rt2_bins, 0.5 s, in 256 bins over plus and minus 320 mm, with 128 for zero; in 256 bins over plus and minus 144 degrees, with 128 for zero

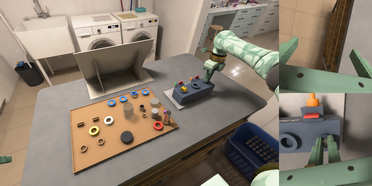R 501 -612 99, -1 -1 -100, 18 -98 1, 11. L 475 363 80, 42 0 -91, 0 -100 0, 110. Base. Head -25 44. Camera 161 -35 525, 65 -30 -70, -42 -91 0

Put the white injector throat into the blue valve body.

0 128 128 128 128 128 128 191 128 128 128 128 128 128 0 128 128 128 128 128
